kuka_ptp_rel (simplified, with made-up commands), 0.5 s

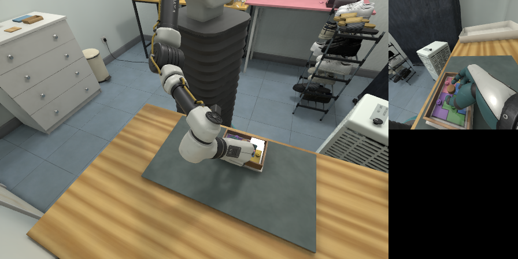R joints 24 35 60 89 -82 -26, 471 -323 70, -25 70 -67, 94 35 1, 20, tips 15 22 125, 15 72 126, 7 44 71, -10 40 63, -22 39 56. Torso joints 419. Base. Camera 632 -685 569, -49 43 -76, 69 73 -4

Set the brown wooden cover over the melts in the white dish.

PTP_REL {A1 -0.73, A2 0.86, A3 2.54, A4 0.68, A5 -0.06, A6 1.96}
GRIP(20.1)
SET_ring({ring_x 0.0, ring_y -0.2, ring_z 1.5})
SET_little({little_x 0.4, little_y -0.3, little_z 2.5})
